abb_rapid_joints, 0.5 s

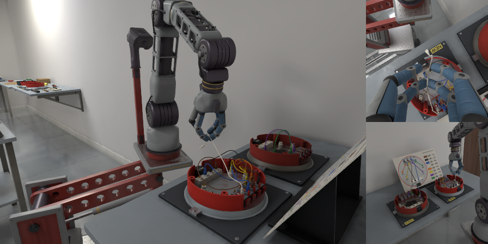R joints 88 11 108 3 77 -82, 344 -399 174, 4 28 -96, 99 -12 0, 16, tips 18 -16 147, 18 16 146, -18 6 145, -18 -6 144. Torso joints 285. Base. Camera 23 -1037 414, 34 90 -27, 93 -36 -2
MoveAbsJ [87.6,11.1,108.1,2.8,76.7,-81.9], vmax, fine, tool0;
g_MoveTo 16.2;
Set_thumb [18.3,-16.3,146.5];
Set_index [18.4,16.0,146.5];
Set_middle [-18.4,6.1,144.6];
Set_ring [-18.4,-5.9,144.2];
Set_torso [285.1];
Set_base [0.0,0.0,0.0];

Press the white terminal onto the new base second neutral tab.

MoveAbsJ [84.4,1.9,118.5,1.1,70.4,-85.7], vmax, fine, tool0;
g_MoveTo 16.0;
Set_thumb [18.3,-15.9,146.5];
Set_index [18.4,16.1,146.4];
Set_middle [-18.4,2.1,142.6];
Set_ring [-18.4,-2.8,142.9];
